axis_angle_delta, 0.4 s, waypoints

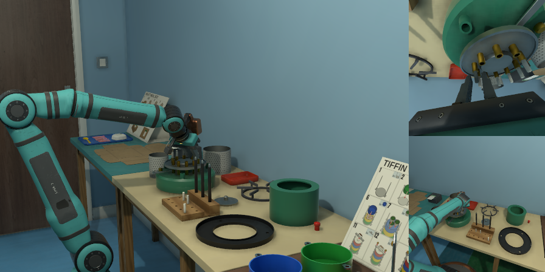R 511 -77 144, 62 16 -77, -26 97 0, 22. Camera -799 -1504 614, 68 71 -20, 72 -70 -2

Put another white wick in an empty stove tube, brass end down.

position: -1.2 -1.1 5.8; rotation: 0.04 0.15 0.99 0.5
